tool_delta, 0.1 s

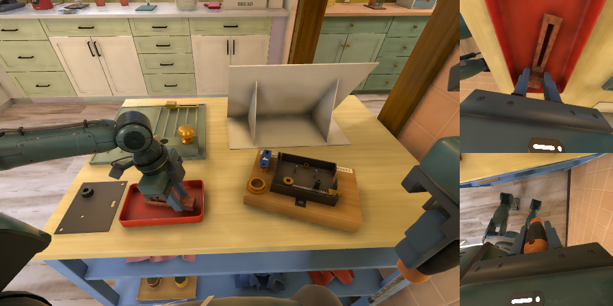R 189 205 92, 0 100 -1, 100 0 10, 33. L -120 442 321, 26 97 -2, 14 -2 99, 28. Base. Head 19 42. Camera 472, 0 67 74, 100 0 0

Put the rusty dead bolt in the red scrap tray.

R500500500500500500467 L501500502500500500472 B500500500 E499500
